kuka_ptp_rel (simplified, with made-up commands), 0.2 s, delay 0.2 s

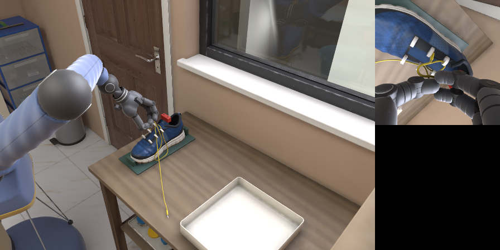R joints 141 36 -119 131 -71 -4 133, 703 -173 164, 59 -6 -80, 56 75 35, 0, tips 0 -8 157, 15 5 159, -15 5 159. Torso joints 399. Base. Camera 374 -1256 961, 33 74 -59, 91 -42 -2

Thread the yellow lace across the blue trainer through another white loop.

PTP_REL {A1 -0.61, A2 -0.09, A3 -0.14, A4 0.17, A5 0.09, A6 -0.74, A7 0.26}
GRIP(0.3)
